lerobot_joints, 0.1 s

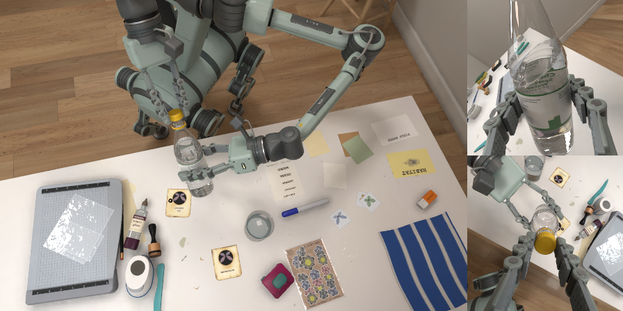R joints 118 -6 -76 86 -85 78 -145, 423 279 241, 30 44 -85, 89 -46 8, 30. L joints 96 107 -96 116 -29 48 -99, 472 338 112, 56 -76 -34, -80 -40 -44, 59. Torso joints 198. Camera 654 531 810, -34 -15 -93, -51 86 5
{"right_j1.pos": 117.9, "right_j2.pos": -6.1, "right_j3.pos": -75.8, "right_j4.pos": 86.4, "right_j5.pos": -84.5, "right_j6.pos": 77.8, "right_j7.pos": -145.2, "right_grip.pos": 26, "left_j1.pos": 95.5, "left_j2.pos": 107.0, "left_j3.pos": -96.3, "left_j4.pos": 115.9, "left_j5.pos": -28.8, "left_j6.pos": 47.6, "left_j7.pos": -99.5, "left_grip.pos": 51, "t1.pos": 198.0}

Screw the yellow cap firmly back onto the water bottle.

{"right_j1.pos": 117.8, "right_j2.pos": -6.1, "right_j3.pos": -75.9, "right_j4.pos": 86.5, "right_j5.pos": -84.7, "right_j6.pos": 77.7, "right_j7.pos": -145.1, "right_grip.pos": 17, "left_j1.pos": 95.5, "left_j2.pos": 107.1, "left_j3.pos": -96.2, "left_j4.pos": 115.9, "left_j5.pos": -28.8, "left_j6.pos": 47.6, "left_j7.pos": -99.4, "left_grip.pos": 47, "t1.pos": 198.2}
